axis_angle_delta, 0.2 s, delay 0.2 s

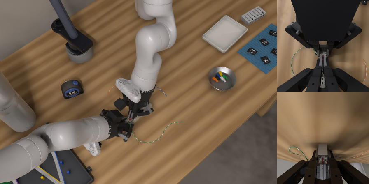R 351 -103 27, 4 62 -78, -100 7 0, 19. L 353 -67 56, -2 -36 -93, -100 6 0, 1. Camera 682 -313 948, -36 31 -88, 73 68 -6

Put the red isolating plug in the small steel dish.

right position: 0.0 -0.2 -0.9; rotation: -0.96 0.26 -0.11 1.1; gripper: 0.0
left position: 0.1 0.0 0.7; rotation: -0.50 -0.86 0.12 0.5; gripper: 0.0
